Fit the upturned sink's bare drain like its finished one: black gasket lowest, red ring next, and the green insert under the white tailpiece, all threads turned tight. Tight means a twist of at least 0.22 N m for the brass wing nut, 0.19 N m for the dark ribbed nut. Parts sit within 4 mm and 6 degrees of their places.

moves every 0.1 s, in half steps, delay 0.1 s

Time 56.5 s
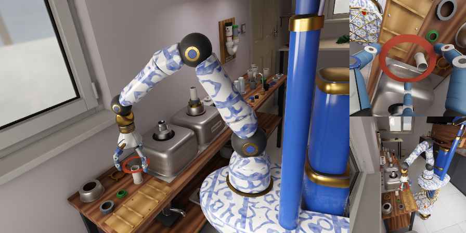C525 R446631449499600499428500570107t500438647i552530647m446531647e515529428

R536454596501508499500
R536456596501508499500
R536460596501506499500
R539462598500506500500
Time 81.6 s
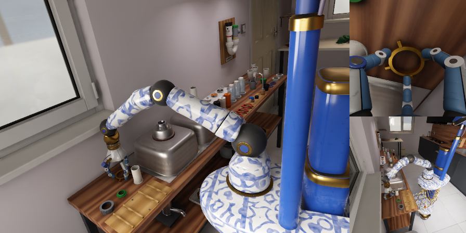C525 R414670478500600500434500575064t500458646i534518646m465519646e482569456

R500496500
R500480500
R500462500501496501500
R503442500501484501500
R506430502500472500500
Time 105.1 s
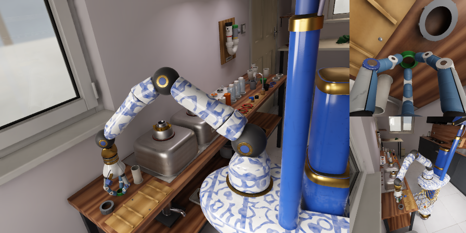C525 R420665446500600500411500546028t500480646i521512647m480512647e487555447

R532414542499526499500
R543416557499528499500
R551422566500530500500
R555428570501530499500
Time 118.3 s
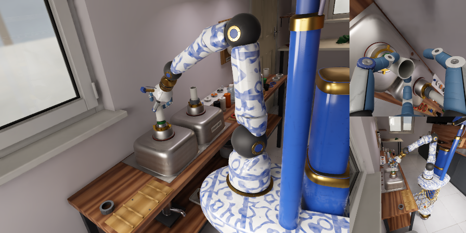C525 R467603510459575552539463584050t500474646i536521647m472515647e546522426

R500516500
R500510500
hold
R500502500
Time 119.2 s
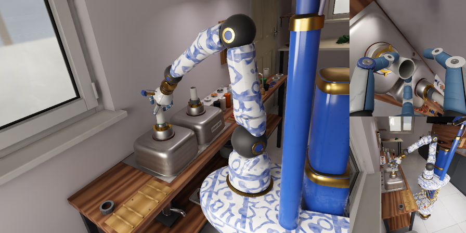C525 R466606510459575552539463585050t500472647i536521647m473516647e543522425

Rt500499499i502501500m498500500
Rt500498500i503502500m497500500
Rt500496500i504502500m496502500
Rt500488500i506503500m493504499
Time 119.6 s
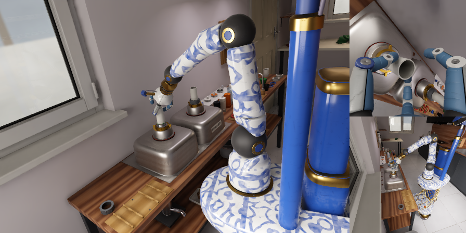C525 R466606510459575552539463585054t500471646i537522647m471516647e543522425

Ri504502500
Rt500493500i501500500
Rt500497501m498502500
R503486497499498501500i498499500
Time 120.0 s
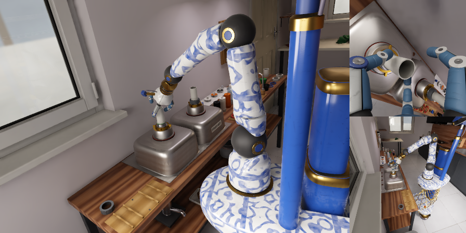C525 R466606510459575552539463585070t500460646i542524647m465520647e543522425

R505468494498496506500t500499500i497498500
R506448487494492513500i496498500e588506530
R502436480489488522500i496498500e609514540
R489442467489480522500e600520543
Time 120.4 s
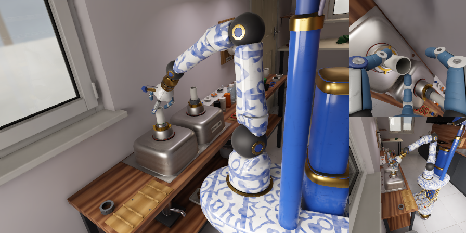C525 R467599508452574547538469587069t500458646i538522647m464521647e559523431

R474456451491472513500
R461478436497468500500
R453500432502466489500
R452518434504468480500
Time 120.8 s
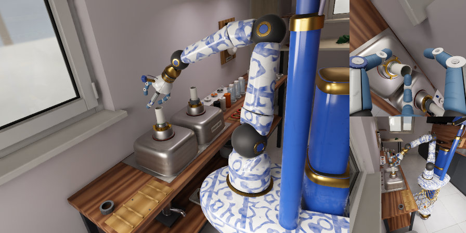C525 R462591498440572535524475594068t500458646i537521647m464521647e568526436

R454528438506470476500
R458532442508472473500e445492502
R458534445510472474500e439492494
R460536449508472475500
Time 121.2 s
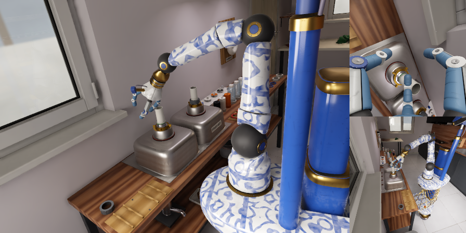C525 R453596485446580526499469595068t500458646i536521647m464521647e559525437

R462536453507474477500
R465532455509476478500e438496483
R466530457509478478500e456504517
R467534455507478480500e463512548
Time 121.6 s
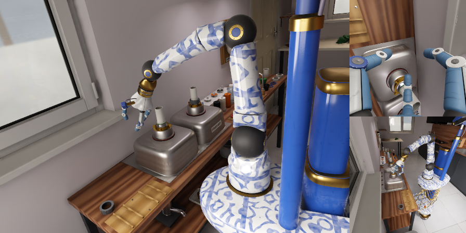C525 R445604475456587522475465590068t500458646i536521647m464521647e545523433

R463540454506474478500
R460546449507472477500
R457552446508470475500
R457552443507468477500
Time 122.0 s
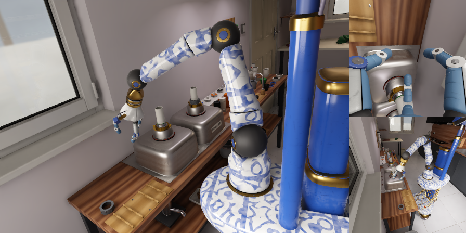C525 R438612465467592520454466582068t500458646i536521647m464521647e535527445

R455554442504466477500
R457556443503466479500
R455558445502466480500
R454560443502466480500e413562530
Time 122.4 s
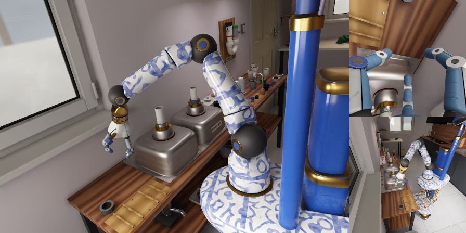C525 R429624453479596517431473567068t500458646i536521647m464521647e518536455

R454562443500466482500e414570528
R454564443496466483500e419572516
R455566445493464486500e422582516
R457570446491464486500e426586512
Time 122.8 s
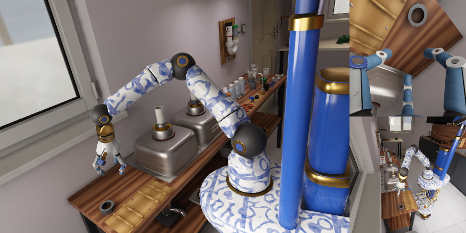C525 R420637441489599513413484547068t500458646i536521647m464521647e500550460

R459572450489464488500e432582501
R463572454491466489500e441576491
R472564465491472492500
R482552478490480494500e470556500
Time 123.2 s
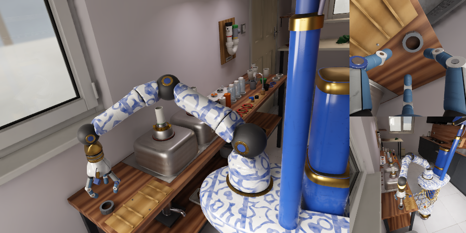C525 R411652430497600505403496524068t500458646i536521647m464521647e485568460

R492530491493490496500e483538507
Re495518506
R500500500
hold
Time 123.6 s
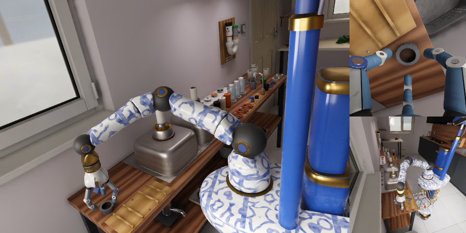C525 R409660427500600500401501515068t500458646i536521647m464521647e481576460

R500500500
R500516500
R500538500
R500548500e491532508
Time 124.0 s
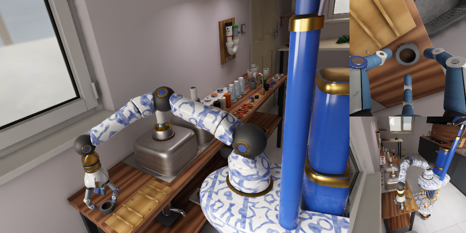C525 R409661427500600500401500515068t500458646i536521647m464521647e481577460

R499542501e492534509
R500526500
R500510500
hold
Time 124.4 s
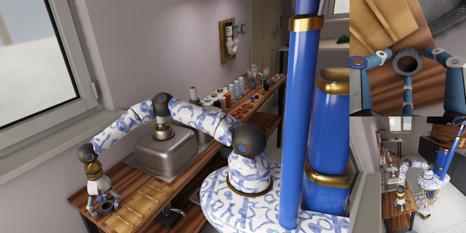C525 R409669427500600499401500515068t500458646i536521647m464521647e479583461

hold
R500500500
Rt500501500i498499500m502499500
Rt500507500i494496500m506496500
Rt500512500i490494500m510494500
Rt500502500i498499500m502499500
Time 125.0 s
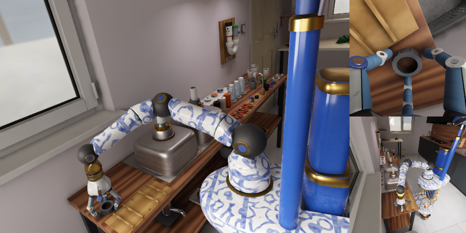C525 R409669427500600500401500515063t500460646i534520647m466520647e479583461

Rt500504499i494496498m506496498
Rt500507497i490494496m511494496
Rt500510497i487493495m513492495
Ri488494496m512493496
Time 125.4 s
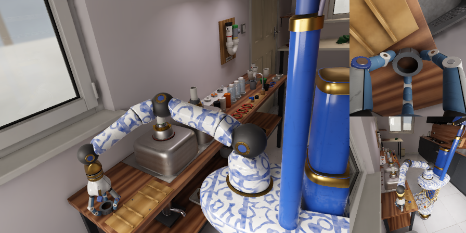C525 R409669427500600500401500515052t500466646i530517646m471517646e479583461

hold
hold
R500480500500498500500m512494497
R503456503500494500500
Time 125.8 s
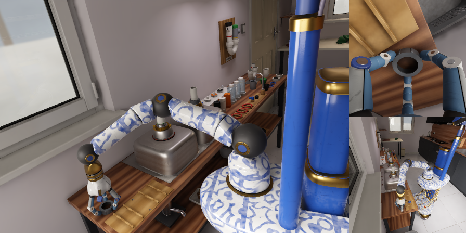C525 R409669427500600500401500515051t500466646i529517646m471516646e479583461

R511434515500484500500
R522420527500472500500
R533414545500466500500
R543414557500462500500
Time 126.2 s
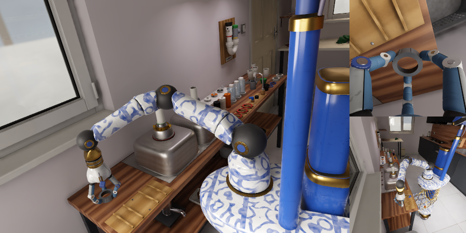C525 R413653433499600500400499497051t500466646i529517646m471516646e486574466

R549418565500460500500
R553422570500460500500
R554426575500460497500
R556430576500460497500
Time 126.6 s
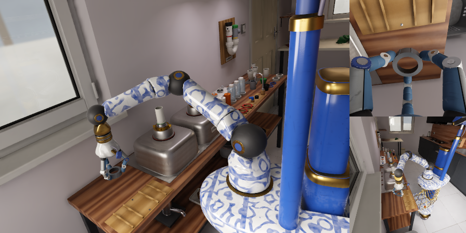C525 R422638445499600500404499473051t500466646i529517646m471516646e497567473

R556432576501460499500
R557434577500460500500
R559436579500460500500
R559438581501462499500
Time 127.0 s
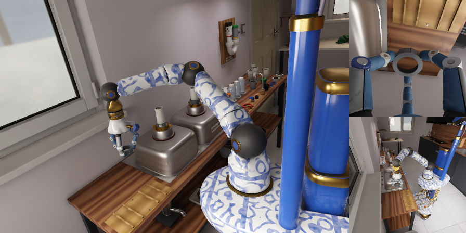C525 R434624461499600500416499446051t500466646i529517646m471516646e511561480

R559440581501462499500e561496525
R559442581499460499500
R560444583499460499500
R562444581501460499500
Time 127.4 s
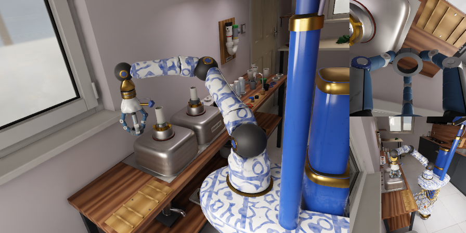C525 R446611478499600499435499424051t500466646i529517646m471516646e525560485

R560446583501460499500
R560448583501462499500e543492503
R561456585500462500500e544484496
R559464581501464501500e540476488
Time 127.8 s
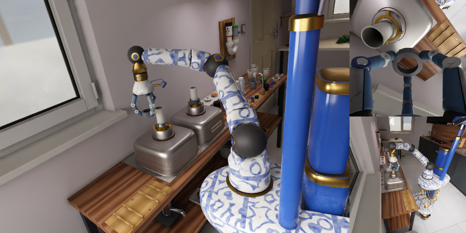C525 R459600496500600499458499409051t500466646i529517646m471516646e536559487

R548486566503470500500e532488494
R534504546501472499500e522504506
R517510526501464499500
R506504511501450499500e504502501
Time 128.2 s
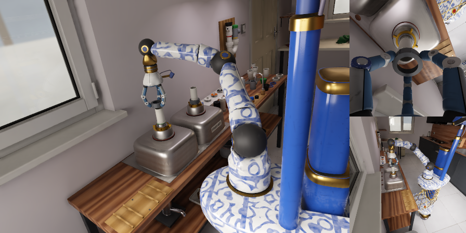C525 R468598509500600499485499401051t500466646i529517646m471516646e543558488

R501500499501436501500i489493497m512494496e500496497
R500500497501426501500
R500500500501420501500e501498499
R499500499500420500500
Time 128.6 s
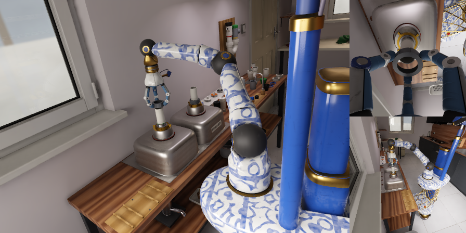C525 R468598509500600500528500404051t500466646i530516646m472517646e544558488

R499498499500428500500
R500500500500442500500
R500500500500466500500
hold
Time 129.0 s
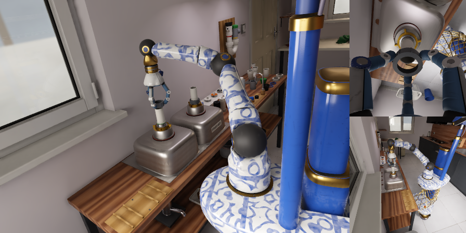C525 R468598509500600500569500428051t500466646i530516646m472517646e543559489

R500500500
hold
R501502501
R500512503
R500522503
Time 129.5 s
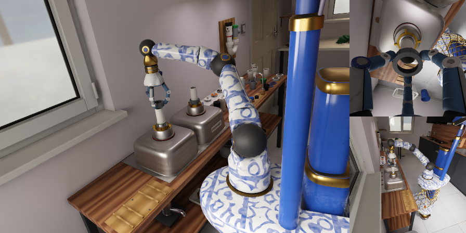C525 R468598509500600500570500429051t500466646i530516646m472517646e543560489

R499530501
R500530500
R500526500
R500518500
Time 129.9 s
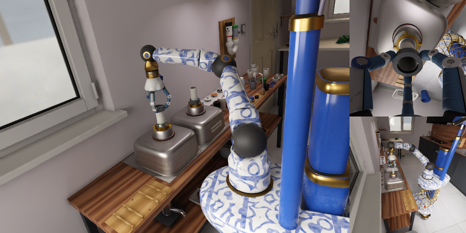C525 R468605509500600500570500429051t500466646i530516646m472517646e544562490

R500510500
Ri488495497m511493496
hold
hold
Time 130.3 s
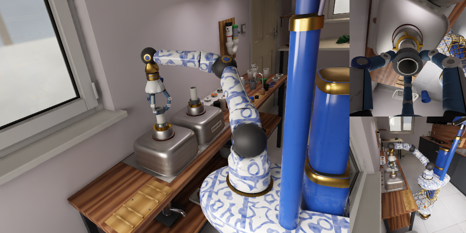C525 R468607509500600500570500429051t500466646i529517646m471516646e545563491

R500516500
R500534500
R500548500
R500548500
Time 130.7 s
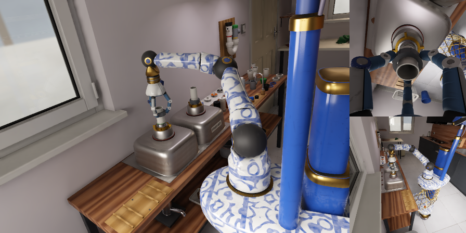C525 R468611509500600500570500429051t500466646i529517646m471516646e546564492

R500538500
R500528500
R500520500
R500516500
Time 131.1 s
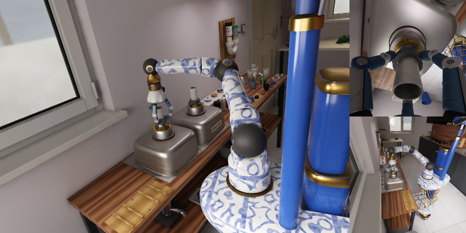C525 R468619509500600500570500429051t500466646i529517646m471516646e547567493

Ri488493496
hold
hold
R500504500500542500500
R499504501500586500500
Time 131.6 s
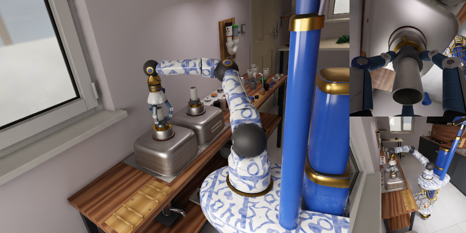C525 R468620509500600500570500429051t500467646i529517646m471517646e547567494

R500504503500606500500
R500504503499608499500
R499504501499610499500
R499504501499610499500
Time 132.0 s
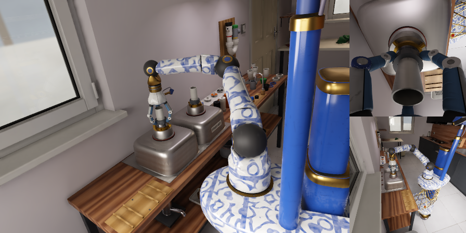C525 R468620509500600500511500401051t500467645i529517646m471517646e547562490

R499502501500610500500
R500502503500608500500
R500502503500608500500
R499502504500610500500
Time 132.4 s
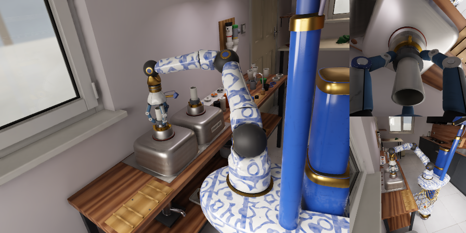C525 R468620509500600500438500422051t500467645i530517646m472517646e546555486

R497502503500610500500
R499502501500608500500
R500502503500608500500i486495496m509492497
R500502503500608500500
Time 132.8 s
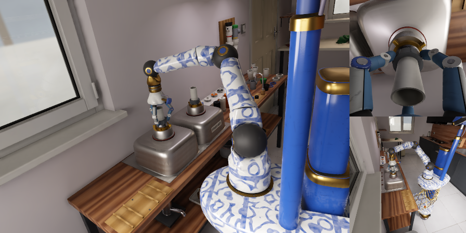C525 R468620509500600500401500488051t500467646i530516646m473517646e544549481

R499502504500610500500
R499502504500610500500
R500502503500608500500
R500500503500608500500
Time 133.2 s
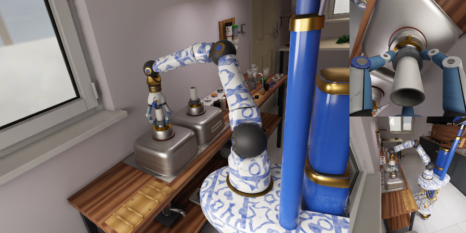C525 R468621509501600500421501561051t500466646i530516646m472516646e541545476

R500500503500610500500
R500500503500610500500
R499500501500608500500
R499500501500608500500e495492490
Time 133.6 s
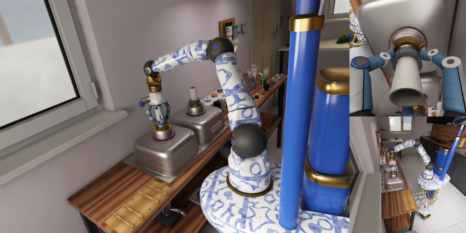C525 R468621509500600499487501599051t500465646i529516646m472515646e538541471

R499500501500608500500e501498499
R500500503500608500500e501500501
R499500501500608500500i490495497e498498496
R499500501500608500500e499500499
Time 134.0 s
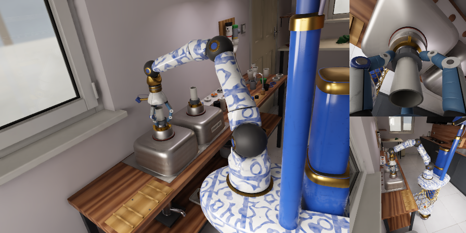C525 R468621509500600499560501580051t500465646i528516646m470515646e537540470

R499500501500608500500
R499500501500608500500
R499500501501608499500
R499500501499602499500i491493497m513494496
